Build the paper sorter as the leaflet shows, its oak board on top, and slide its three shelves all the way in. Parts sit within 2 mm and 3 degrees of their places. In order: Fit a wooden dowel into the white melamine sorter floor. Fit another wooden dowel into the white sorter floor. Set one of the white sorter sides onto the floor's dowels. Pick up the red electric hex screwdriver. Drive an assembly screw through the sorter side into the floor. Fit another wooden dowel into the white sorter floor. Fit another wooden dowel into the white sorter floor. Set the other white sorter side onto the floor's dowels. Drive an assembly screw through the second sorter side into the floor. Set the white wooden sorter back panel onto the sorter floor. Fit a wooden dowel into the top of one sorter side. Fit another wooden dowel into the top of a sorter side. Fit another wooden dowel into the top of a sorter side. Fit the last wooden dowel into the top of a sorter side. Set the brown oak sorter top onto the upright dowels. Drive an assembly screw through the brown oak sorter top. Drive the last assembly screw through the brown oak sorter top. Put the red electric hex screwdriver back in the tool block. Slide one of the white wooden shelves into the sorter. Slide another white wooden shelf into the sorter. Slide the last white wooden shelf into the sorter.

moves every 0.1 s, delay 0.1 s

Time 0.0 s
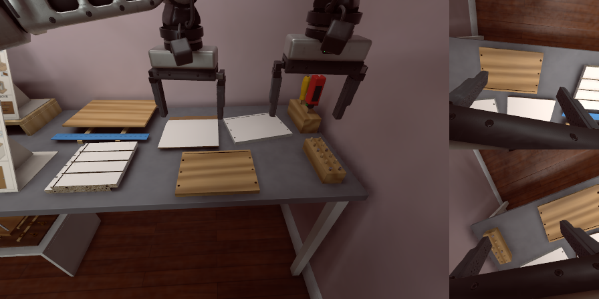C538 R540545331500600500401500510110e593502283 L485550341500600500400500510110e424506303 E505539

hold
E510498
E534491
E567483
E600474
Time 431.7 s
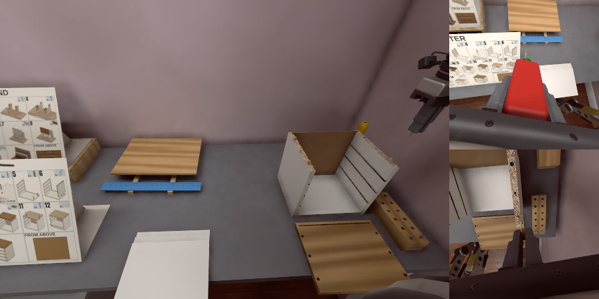C538 R624567351499600500598501518006e619529281 L392537293516582554596500472042e376520197 E475539

R498503511500502500500
R495507521500503500500
R493511531500504499500
R491516541500505499500
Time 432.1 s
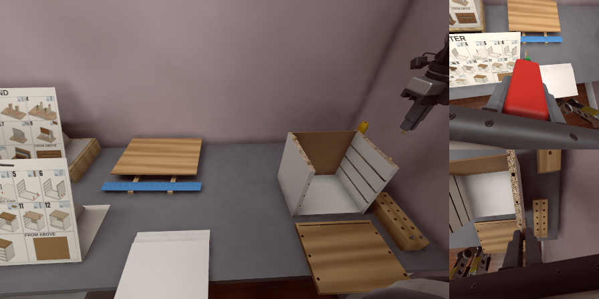C538 R623569358499600500599501515006e617530286 L392537293516582554596500472042e376520197 E475539

R490519546500506500500
R490521541501506500500
R492521532501505499500
R497517519501504498500
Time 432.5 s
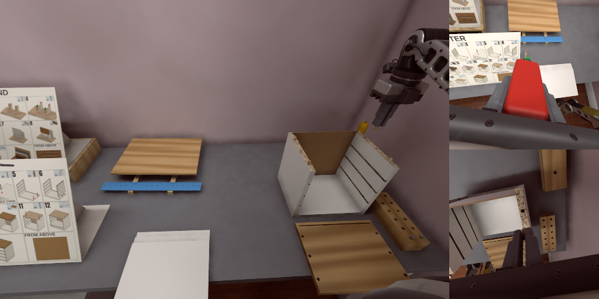C538 R619577375499600500600501507006e604534304 L392537293516582554596500472042e376520197 E475539

R499513509500502499500
R501507503
hold
hold
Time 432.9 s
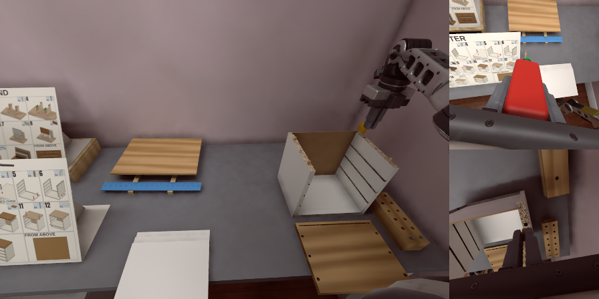C538 R619582379500600500600500504006e598535311 L392537293516582554596500472042e376520197 E475539

hold
hold
hold
R501500499
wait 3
R500503500
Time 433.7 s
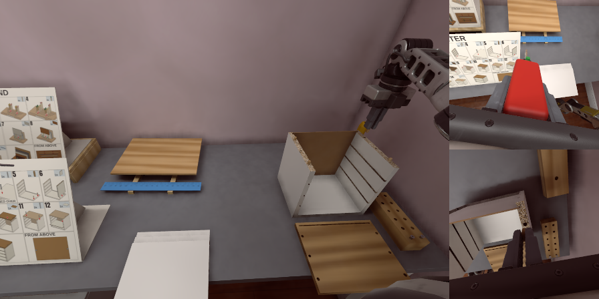C538 R619582379500600500600500504006e598535310 L392537293516582554596500472042e376520197 E475539

R501507500
R501512500
R501514500
R501513500
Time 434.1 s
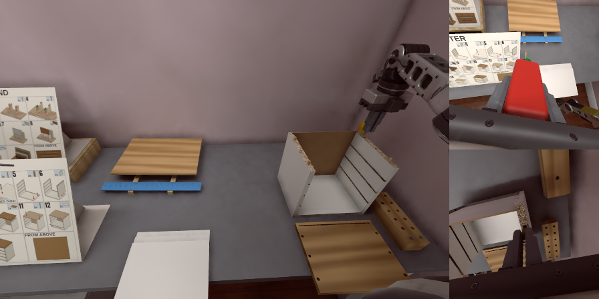C538 R619585379500600500600500504006e598536310 L392537293516582554596500472042e376520197 E475539

R501511500
R500510500
R500511500
R500514500
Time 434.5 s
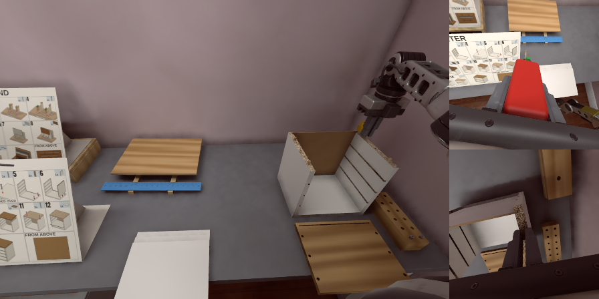C538 R619589379500600501600500504006e599537310 L392537293516582554596500472042e376520198 E475539

R500516500
R500516500
R500516500499500500500
hold
